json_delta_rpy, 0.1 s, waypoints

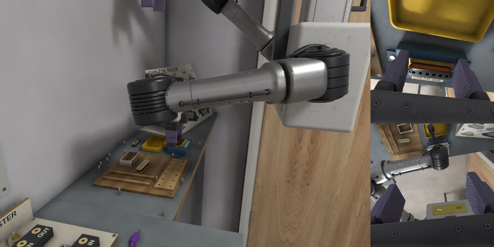R 500 30 487, 0 0 -100, 0 -100 0, 94. L 432 13 50, 0 0 -100, -1 -100 0, 67. Base. Camera 211 849 381, 20 -93 -31, -97 -22 3

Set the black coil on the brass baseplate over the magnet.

{"right": {"position": {"x": 0.2, "y": -0.4, "z": -0.8}}, "left": {"position": {"x": 0.2, "y": 0.0, "z": -2.1}, "rotation": {"roll": 0.1, "pitch": 0.0, "yaw": 0.0}, "grip": 0.69}, "base": {"forward": -0.4, "left": 0.0, "turn_left": 0.0}}
